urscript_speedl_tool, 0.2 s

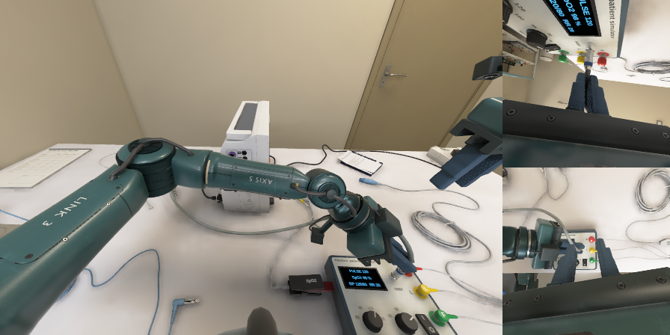R 314 166 212, -2 98 19, 99 0 14, 30. L 282 321 165, 75 57 -33, 42 -3 91, 6. Base. Camera 425, 0 56 83, 100 0 0

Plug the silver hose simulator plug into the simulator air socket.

speedl(in_tool([0.000, 0.000, 0.000, 0.00, 0.00, 0.00]), a=5) # right
rq_move(185) # right
speedl(in_tool([-0.047, 0.002, -0.034, 0.00, 0.00, 0.00]), a=5) # left
rq_move(255) # left
set_base([0.000, 0.000, 0.00])
